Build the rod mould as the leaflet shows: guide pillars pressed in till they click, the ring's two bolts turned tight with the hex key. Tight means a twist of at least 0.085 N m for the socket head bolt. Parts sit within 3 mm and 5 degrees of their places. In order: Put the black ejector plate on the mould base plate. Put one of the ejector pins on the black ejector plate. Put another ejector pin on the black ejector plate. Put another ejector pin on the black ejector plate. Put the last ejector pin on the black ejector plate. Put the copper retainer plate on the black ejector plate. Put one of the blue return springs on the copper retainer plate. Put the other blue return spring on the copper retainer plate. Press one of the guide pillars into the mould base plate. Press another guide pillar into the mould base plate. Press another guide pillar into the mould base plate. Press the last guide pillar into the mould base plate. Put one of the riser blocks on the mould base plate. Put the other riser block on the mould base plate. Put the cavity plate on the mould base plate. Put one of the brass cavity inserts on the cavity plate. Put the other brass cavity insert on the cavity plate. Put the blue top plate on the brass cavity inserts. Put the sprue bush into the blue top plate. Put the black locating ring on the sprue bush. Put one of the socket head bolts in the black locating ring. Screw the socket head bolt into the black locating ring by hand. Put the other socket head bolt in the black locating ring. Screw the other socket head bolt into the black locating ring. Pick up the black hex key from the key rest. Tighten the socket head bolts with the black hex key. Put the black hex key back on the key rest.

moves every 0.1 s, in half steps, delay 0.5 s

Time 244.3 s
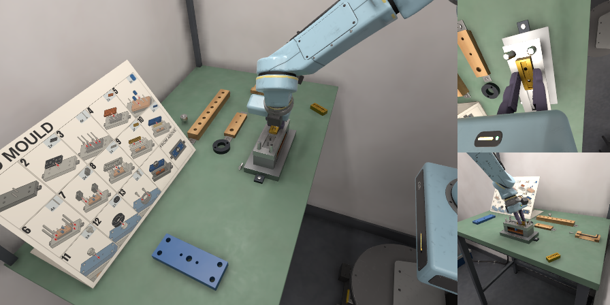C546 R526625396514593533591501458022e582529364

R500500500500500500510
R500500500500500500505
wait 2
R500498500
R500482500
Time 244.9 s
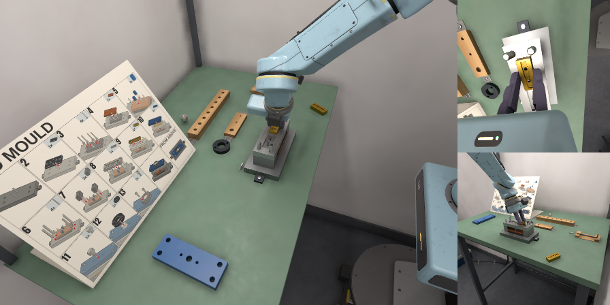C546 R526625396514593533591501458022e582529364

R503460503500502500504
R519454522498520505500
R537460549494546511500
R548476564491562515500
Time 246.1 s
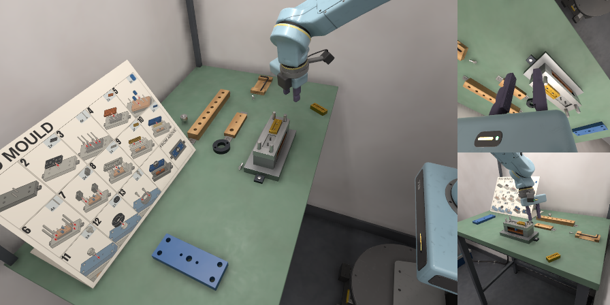C546 R539615413516598514545505411031e593524371

R544532546492574491500
R540550537492574486500
R536566523493572484500
R526570508494556487500
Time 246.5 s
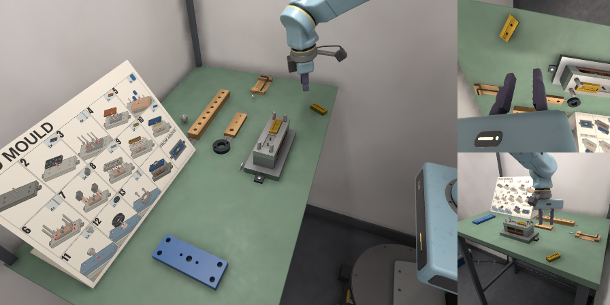C546 R549615425518598497487499401031e594526378

R516564497496536491500
R507542495498518495500
R503520497
R502506499
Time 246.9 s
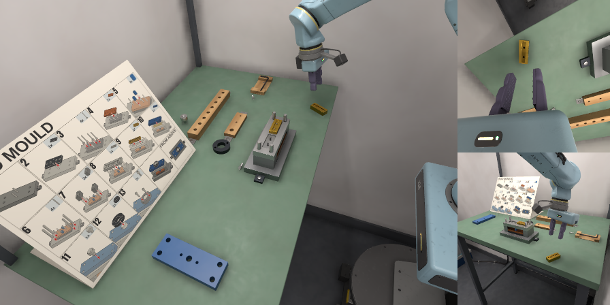C546 R558624433519596480435497424031e592532387

hold
hold
hold
hold
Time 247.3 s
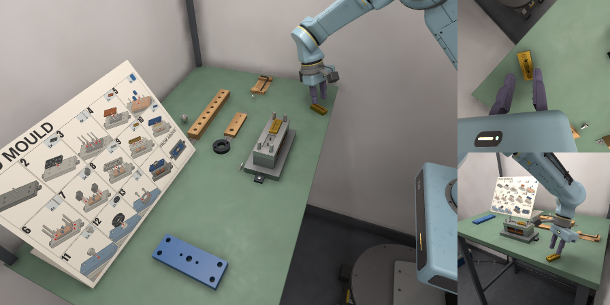C546 R561636433519594472418500443031e587539392

R503514497
R505526496
R503528497
R503520497
R503510497
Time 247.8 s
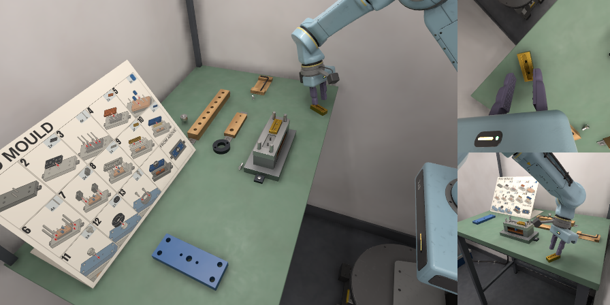C546 R561636433519594473418500442031e587539393

R503504501
hold
hold
R500498500500500500469
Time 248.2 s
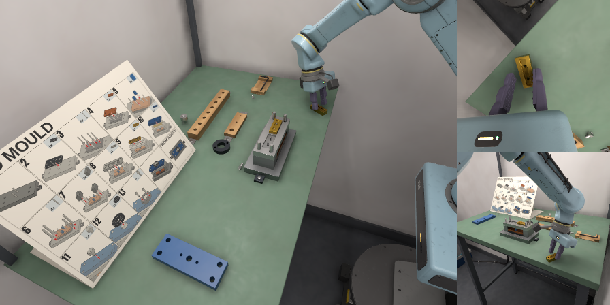C546 R562641433519594473418500442031e586541394

hold
R500500500
hold
hold
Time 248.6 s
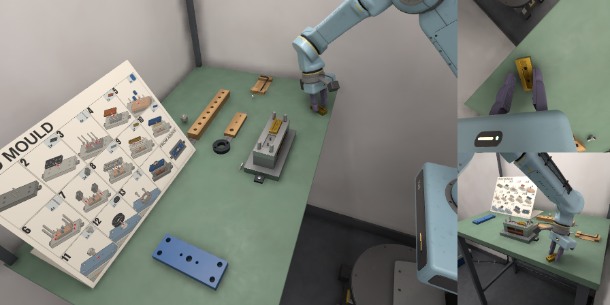C546 R562642433519594473418500442031e586541394

hold
R500476500502502499500
R498448496502508499500
R491418489503518501500
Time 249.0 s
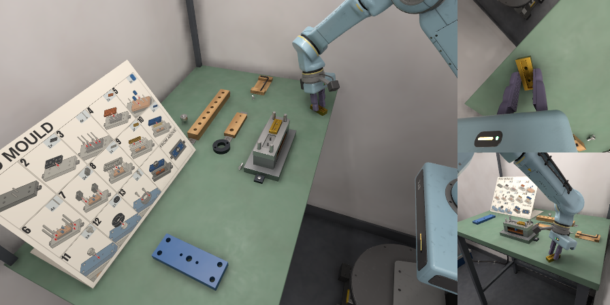C546 R562642433519594473418500442022e586541394

R480404480503528501500
R462410462503536501500
R445426444503542503500
R432454429503544501500
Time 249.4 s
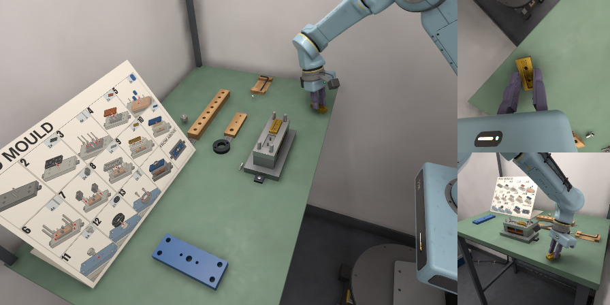C546 R562638433519594473418501443022e586540393

R424478422501546502500
R418492418499548503500
R419496415498548501500
R420500417498546501500
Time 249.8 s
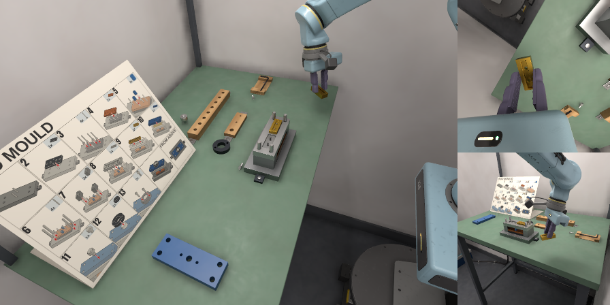C546 R556619426511595472406501465022e591531384

R418502418496544502500
R421506419495540502500
R428510425495534502500
R444522442496526502500
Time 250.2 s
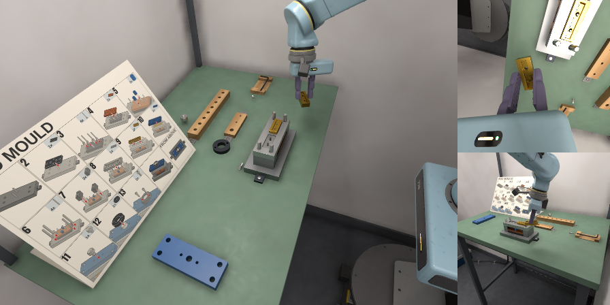C546 R539614409500596471400499500022e589527373

R464532463498516501500
R483526486
R496514495500502500500
hold
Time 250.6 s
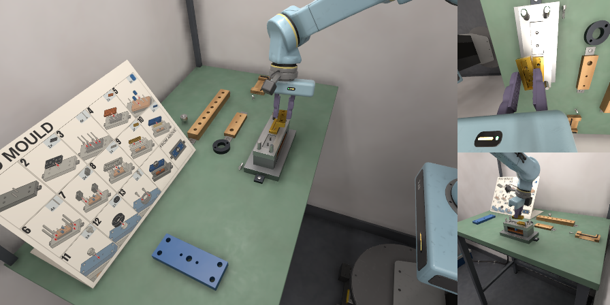C546 R521615391489595469405499532022e584528363

hold
hold
hold
hold
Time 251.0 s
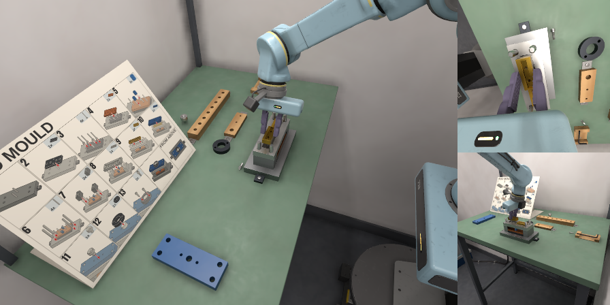C546 R514621384485594470409499541022e579531358

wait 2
R500502500
R501506502
R501508502498500501500
R500508500
R500508500
R499508498
R502506499
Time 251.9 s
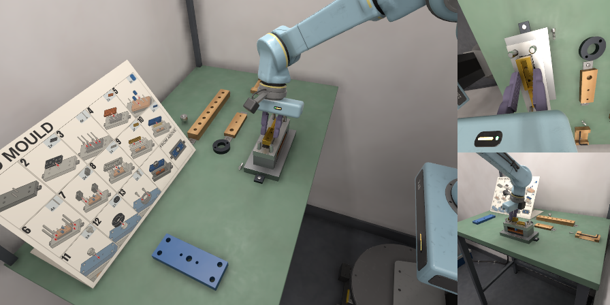C546 R514621384485594470409499541022e578531358

hold
R503502501
R502502504
hold
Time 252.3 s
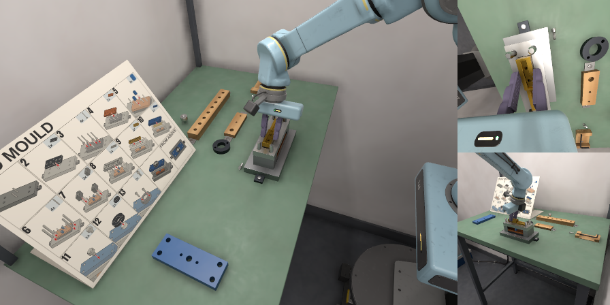C546 R514623384485594469409499541022e578532359

R498500501
R498500501
R499500498
R501502497
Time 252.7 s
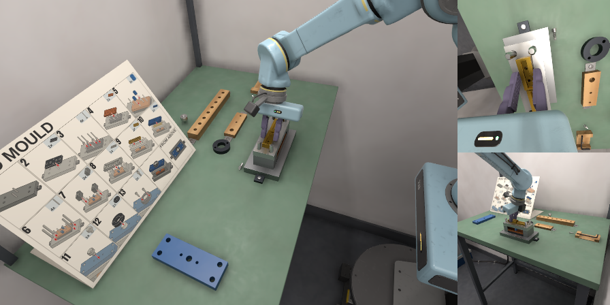C546 R514624384485594469409499542022e578532359

R500504500
R501504502
R501504502
R500504500
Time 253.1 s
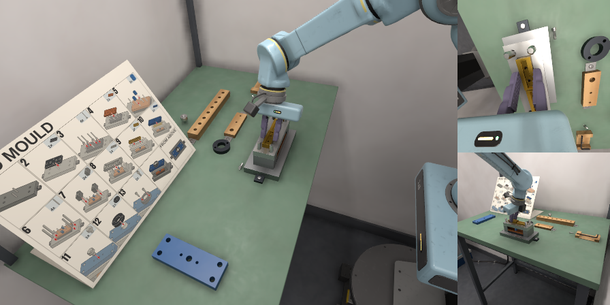C546 R514624384485594469409499542022e577532359

hold
hold
R500500500
hold
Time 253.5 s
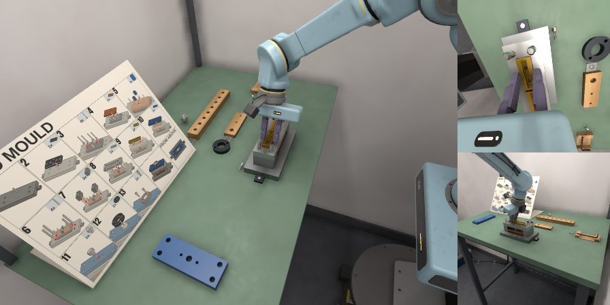C546 R514625384485594469409499541022e577533359

hold
hold
R500500500500500500510
R500500500500500500505
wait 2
R500492500
R498470501
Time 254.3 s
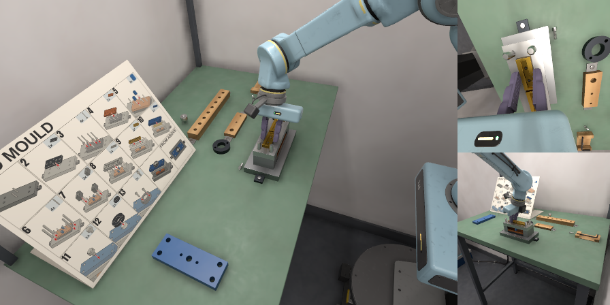C546 R514625384485594469409499541022e577533359

R491456489501506497538
R473456457502520495500
R457466427504534489500
R449482413505546487500
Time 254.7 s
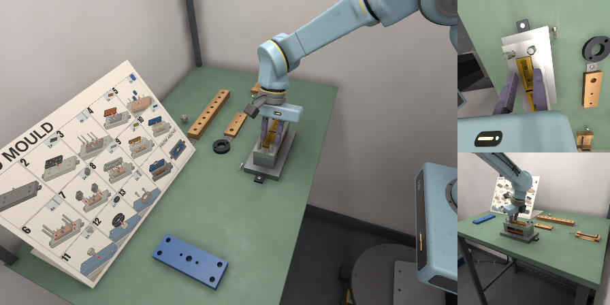C546 R514625384485594469409499541027e577533359

R444494407505554487500
R441500406505560487500
R444500407506564489500
R443502405507568490500
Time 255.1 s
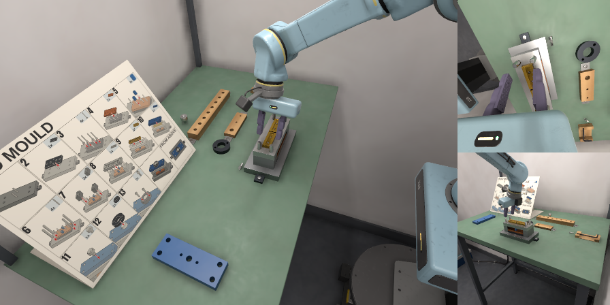C546 R510616378485595472414501551044e579530355

R443502405508568492500
R442502408507568495500
R443506409505568498500
R443518409505566498500
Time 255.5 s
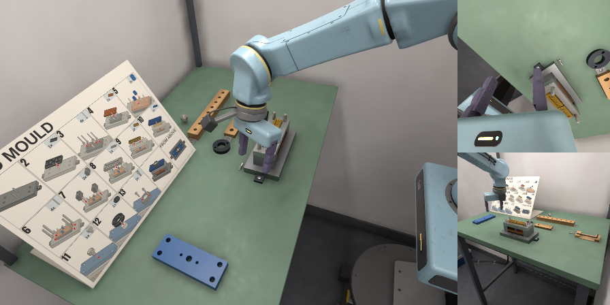C546 R498615358485597482443507582065e574533337

R446536417504562500500
R453562438503556503500
R464578459503546503500
R478576484503530503500e478576464
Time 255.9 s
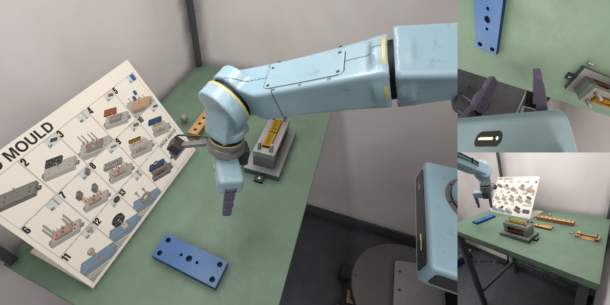C546 R485615337484599495492504600065e569543317

R488556499501516502500e487556475
R495532504
R500516504
hold
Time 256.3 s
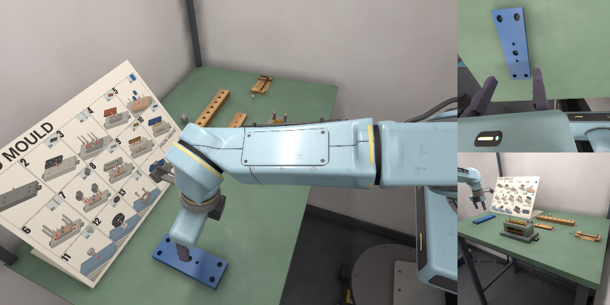C546 R474625320484599505536501593065e562561303

hold
hold
hold
hold
